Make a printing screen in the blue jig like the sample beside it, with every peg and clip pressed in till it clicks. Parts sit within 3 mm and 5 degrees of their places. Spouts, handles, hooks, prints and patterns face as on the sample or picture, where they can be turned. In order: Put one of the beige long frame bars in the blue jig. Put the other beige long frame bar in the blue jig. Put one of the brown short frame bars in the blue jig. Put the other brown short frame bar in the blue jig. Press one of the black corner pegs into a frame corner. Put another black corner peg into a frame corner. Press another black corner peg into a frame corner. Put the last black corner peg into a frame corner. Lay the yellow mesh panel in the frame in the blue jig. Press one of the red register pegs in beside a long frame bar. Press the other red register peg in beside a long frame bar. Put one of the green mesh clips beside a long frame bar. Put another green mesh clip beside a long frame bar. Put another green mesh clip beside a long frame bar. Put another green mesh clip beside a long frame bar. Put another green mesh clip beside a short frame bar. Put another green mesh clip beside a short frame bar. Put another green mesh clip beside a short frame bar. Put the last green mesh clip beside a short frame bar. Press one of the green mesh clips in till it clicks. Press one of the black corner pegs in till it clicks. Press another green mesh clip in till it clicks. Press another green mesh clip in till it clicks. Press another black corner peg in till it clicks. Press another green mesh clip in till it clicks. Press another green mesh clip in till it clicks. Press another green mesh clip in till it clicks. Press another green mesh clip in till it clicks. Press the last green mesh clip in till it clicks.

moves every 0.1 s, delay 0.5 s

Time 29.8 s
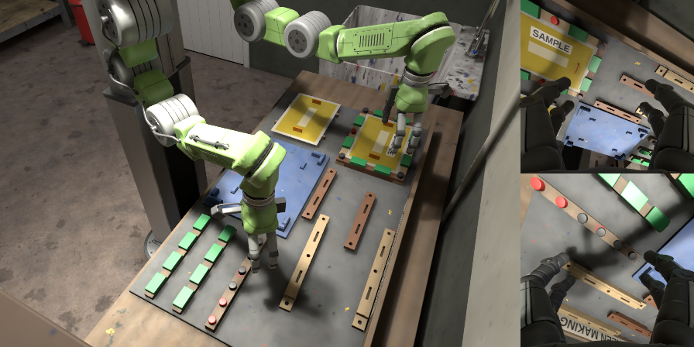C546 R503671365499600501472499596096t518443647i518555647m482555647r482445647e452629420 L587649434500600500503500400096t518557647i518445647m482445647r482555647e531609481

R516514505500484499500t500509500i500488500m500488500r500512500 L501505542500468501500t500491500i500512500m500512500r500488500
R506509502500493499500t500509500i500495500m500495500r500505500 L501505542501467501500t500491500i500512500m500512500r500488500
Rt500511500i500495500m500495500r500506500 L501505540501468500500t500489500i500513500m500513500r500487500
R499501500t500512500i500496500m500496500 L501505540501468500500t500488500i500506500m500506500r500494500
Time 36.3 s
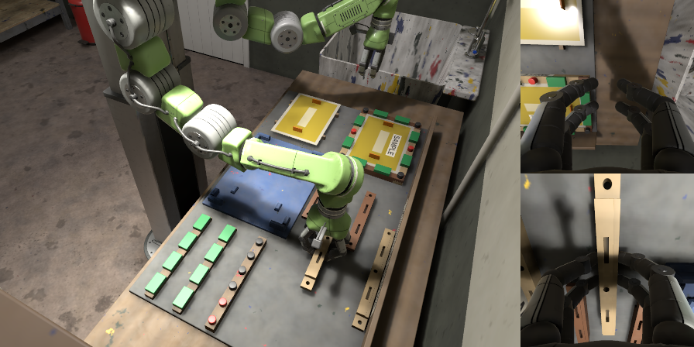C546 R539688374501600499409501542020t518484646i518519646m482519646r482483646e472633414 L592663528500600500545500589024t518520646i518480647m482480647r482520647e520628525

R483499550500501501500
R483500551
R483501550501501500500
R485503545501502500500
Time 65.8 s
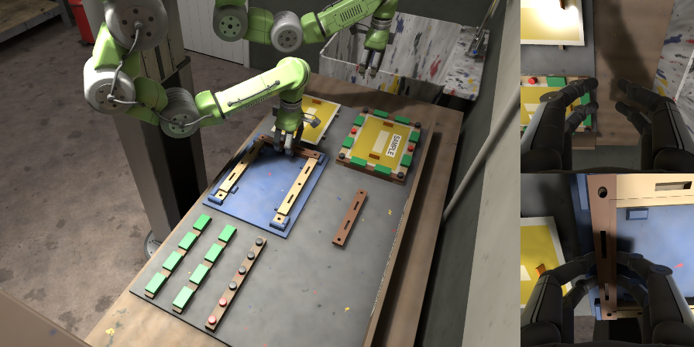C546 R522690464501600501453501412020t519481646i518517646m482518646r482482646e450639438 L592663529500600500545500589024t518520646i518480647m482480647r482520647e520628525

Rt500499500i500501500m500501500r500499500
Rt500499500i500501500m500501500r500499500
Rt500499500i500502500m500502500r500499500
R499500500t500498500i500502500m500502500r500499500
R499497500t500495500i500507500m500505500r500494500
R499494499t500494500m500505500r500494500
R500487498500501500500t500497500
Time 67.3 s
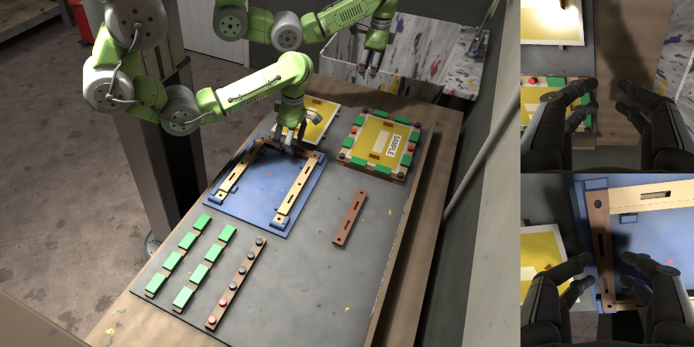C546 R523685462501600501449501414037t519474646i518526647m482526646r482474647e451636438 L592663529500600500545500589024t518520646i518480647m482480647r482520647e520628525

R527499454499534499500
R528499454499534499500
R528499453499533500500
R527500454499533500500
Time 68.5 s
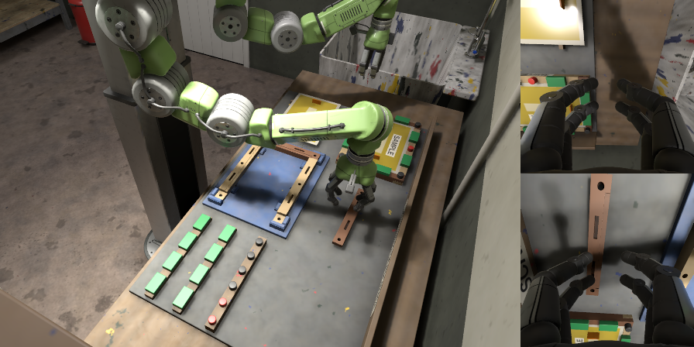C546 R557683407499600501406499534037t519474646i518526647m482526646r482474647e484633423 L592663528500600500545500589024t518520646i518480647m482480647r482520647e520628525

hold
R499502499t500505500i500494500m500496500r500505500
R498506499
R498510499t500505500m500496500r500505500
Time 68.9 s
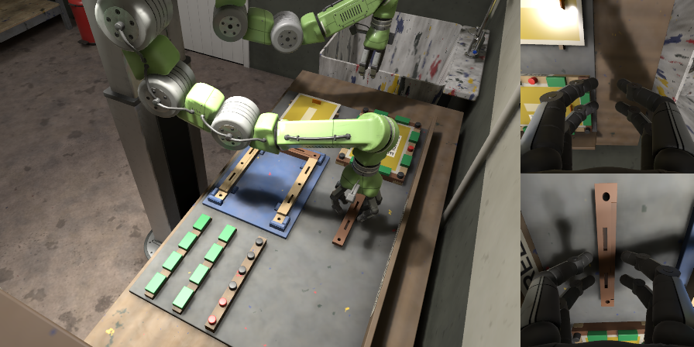C546 R561687402500600500412500547037t519474646i518526647m482526646r482474647e486633422 L592663528500600500545500589024t518520646i518480647m482480647r482520647e520628525

R498513500500501500500t500505500i500494500m500496500r500505500
R498511499t500505500i500494500m500496500r500505500
R498507499t500502500i500494500m500496500r500505500
R499503500t500499500i500499499m500496500r500500499
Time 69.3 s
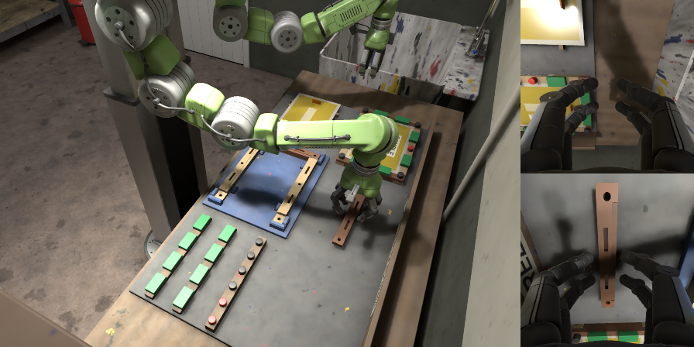C546 R561688402500600500412500547032t519476646i518524647m482524646r482476647e486633422 L592663528500600500545500589024t518520646i518480647m482480647r482520647e520628525

R499502500t500508497i500487495m500491497r500511496
Rt500516494i500477490m500480492r500522491
R499499499t500522490i500469485m500472487r500530486
R499494500t500521491
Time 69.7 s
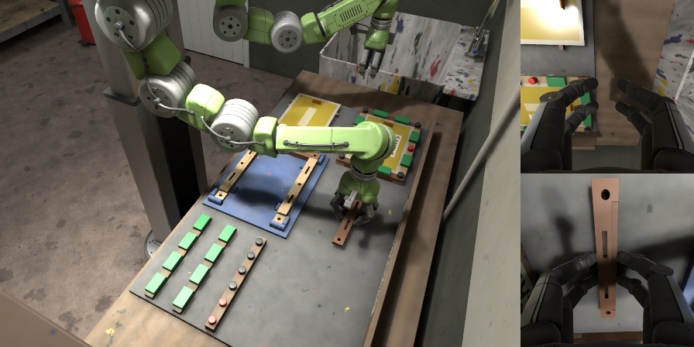C546 R560693401500600500412500548023t519481647i518520648m482520646r482480647e486635422 L592663528500600500545500589024t518520646i518480647m482480647r482520647e520628525

R498488500m500473487
R497480500500501500500r500528487
R494474500500503500500
R484477502501510500500
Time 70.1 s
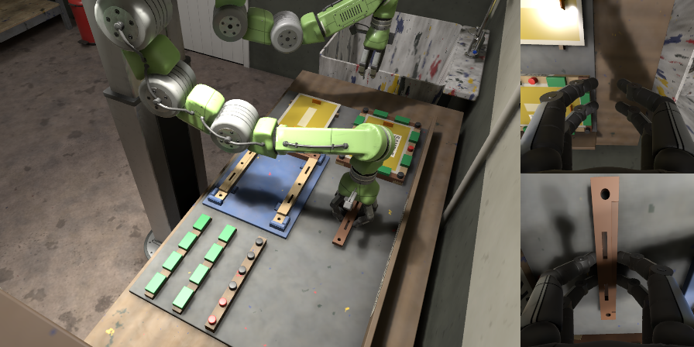C546 R560693401500600500412500548020t519482646i518518647m482518646r482482646e486635422 L592663528500600500545500589024t518520646i518480647m482480647r482520647e520628525

R471484503501519500500
R457491504500528500500
R448496505500534500500
R444500505500536501500
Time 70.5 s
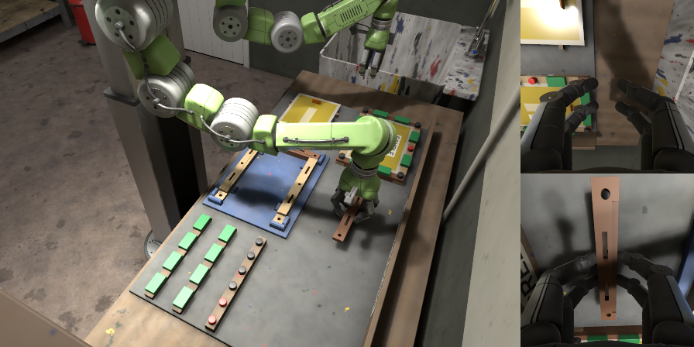C546 R560687401500600500413500549020t519482646i518518647m482518646r482482646e486634422 L592663528500600500545500589024t518520646i518480647m482480647r482520647e520628525

R442501505500537501500
R443501505501537501500e452505513
R443501506501538501500e452500514
R443501505500538501500e452497516 Le500501500
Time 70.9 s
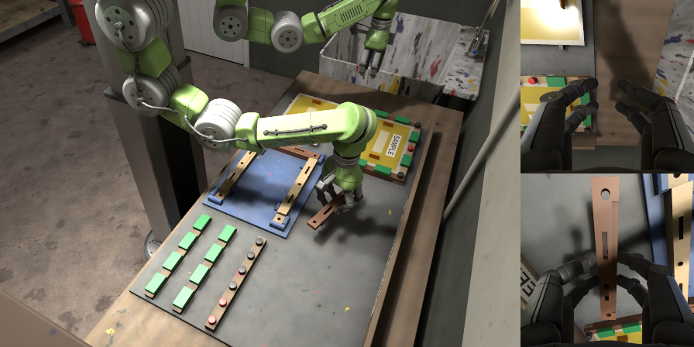C546 R546681403501600500432501574020t519482646i518518647m482518646r482482646e476636424 L592663528500600500545500589024t518520646i518480647m482480647r482520647e520628525

R443501505500537501500e452498518
R448502505501534501500
R456503505501529501500
R470505503500520502500
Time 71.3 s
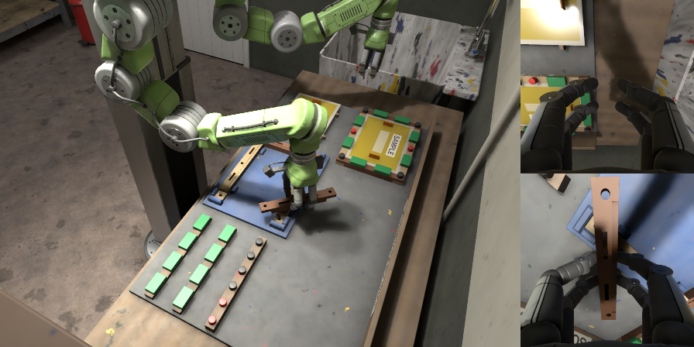C546 R522681405501600500480501598020t519482646i518518647m482518646r482482646e455642429 L592662528500600500545500589024t518520646i518480647m482480647r482520647e520628525

R483505501500511502500
R493503500
R497501500
hold
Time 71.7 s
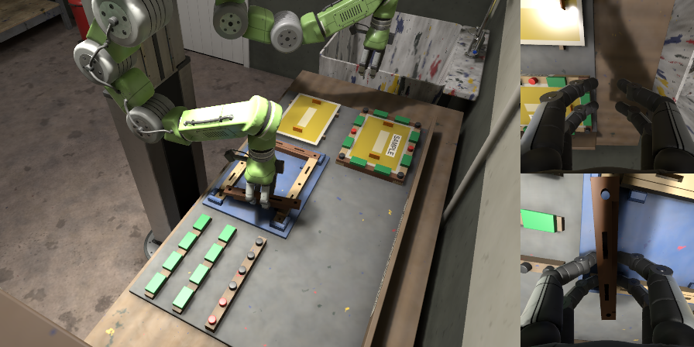C546 R500681407501600500531500595020t519482646i518518647m482518646r482482646e434642437 L592663528500600500545500589024t518520646i518480647m482480647r482520647e520628525

hold
R498504499
R498508498501501499500
R499508498
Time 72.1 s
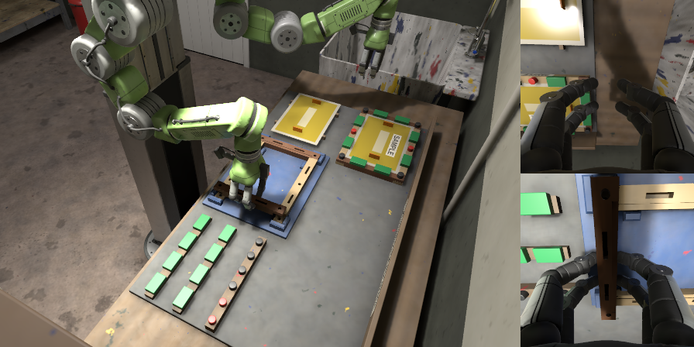C546 R494683408500600500545500589020t519482646i518518647m482518646r482482646e428642440 L592663528500600500545500589024t518520646i518480647m482480647r482520647e520628524

R499506500
R499505500
R499505500
R499505500
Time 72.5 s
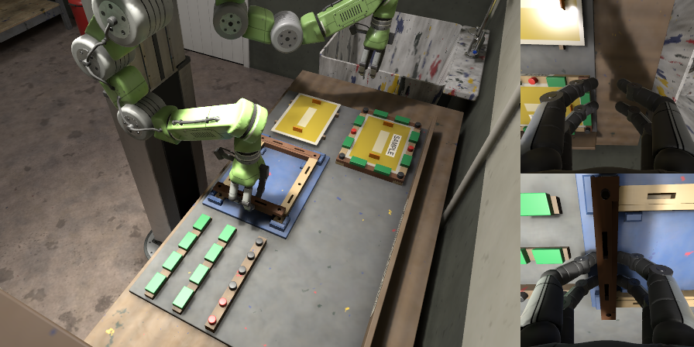C546 R494684408500600500545500589020t519482646i518518647m482518646r482482646e427643440 L592663528500600500545500589024t518520646i518480647m482480647r482520647e520628524

R499504500
R499504500
R499505500
R499505500
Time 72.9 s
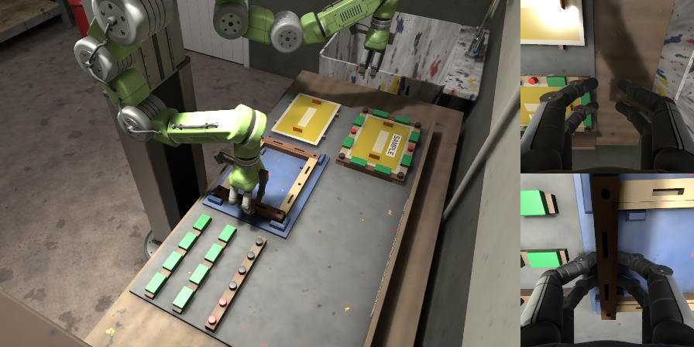C546 R494687407500600501545499589020t519482646i518518647m482518646r482482646e427644441 L592663528500600500545500589024t518520646i518480647m482480647r482520647e520628524

R499504500
hold
hold
Rt500510496i500484494m500485494r500514495
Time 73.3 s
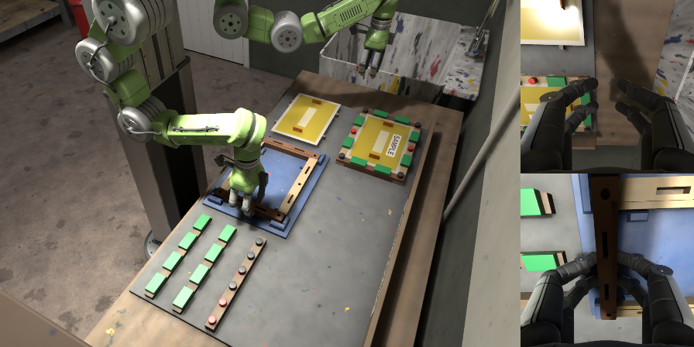C546 R494689407500600501545499589020t519482646i518518647m482518646r482482646e427645441 L592663528500600500545500589024t518520646i518480647m482480647r482520647e520628524

R499500500t500501500i500499500m500499500r500501500
Rt500499500i500501500m500501500r500499500
Rt500499500i500501500m500501500r500499500
Rt500498500i500501500m500501500r500499500
Rt500498500i500502500m500502500r500498500
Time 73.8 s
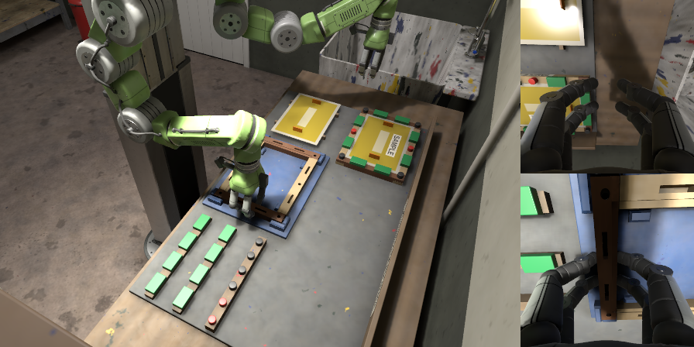C546 R494690407500600500545499589020t519482646i518518647m482518646r482482646e427646441 L592663528500600500545500589024t518520646i518480647m482480647r482520647e520628524

R499498500t500498500i500502500m500502500r500498500
R499495500
R499488500t500499500i500502500r500498500
R500482499500498500500t500499500m500501500
R506479495500493500500
R513481489501487500500
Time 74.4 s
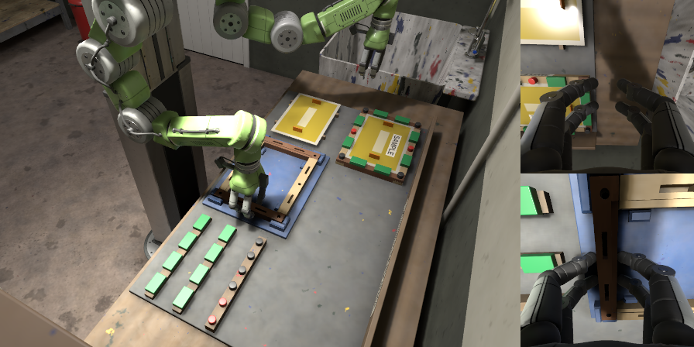C546 R494690407500600501545499589027t519479647i518521647m482521646r482479646e427646441 L592663528500600500545500589024t518520646i518480647m482480647r482520647e520628524

R525486480502477499500
R534492472502469498500
R539496468502465497500
R540497467502463496500
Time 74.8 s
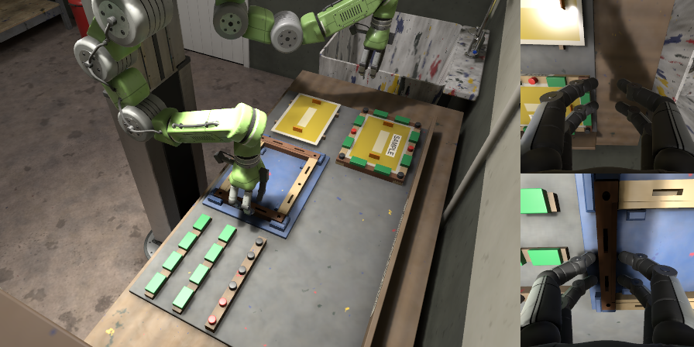C546 R494685407500600501543499590030t519477647i518523647m482523646r482477647e427644440 L592663528500600500545500589024t518520646i518480647m482480647r482520647e520628524

R540497467501462495500
R540496467501462495500
R540497467501462495500
R541497467500462494500
